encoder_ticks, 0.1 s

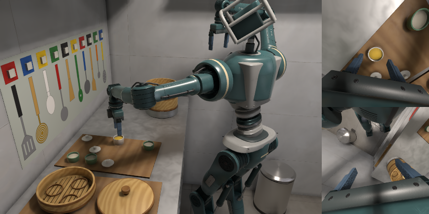R joints 146 30 -95 107 -37 98 -101, 277 -79 451, 0 0 -100, 0 100 0, 110. L joints 74 88 -87 97 -92 77 -97, 371 511 87, -1 0 -100, -96 28 1, 68. Torso joints 449. Base. Camera -636 999 711, 73 -55 -41, -60 -80 1
3705,2389,966,3269,1627,3158,898,110,2886,3044,1054,3148,997,2926,947,68,449,0,0,2048

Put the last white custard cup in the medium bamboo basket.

3705,2388,966,3268,1627,3158,898,110,2870,3038,1045,3142,993,2901,949,68,449,0,0,2048
